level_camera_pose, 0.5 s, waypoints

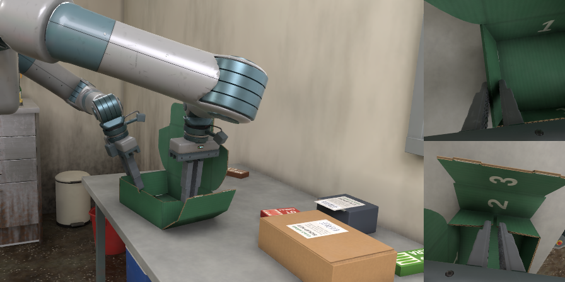R -46 359 1077, -8 99 12, -79 1 -61, 14. L -214 382 1253, 30 92 23, 61 0 -79, 18. Base. Camera 434, 1 19 98, 100 -4 0
R489590519492599512421501439014 L446595563530592523561500421018 B500500500

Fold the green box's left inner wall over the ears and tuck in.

R489592519492599511421500439016 L446599564530593522561500420010
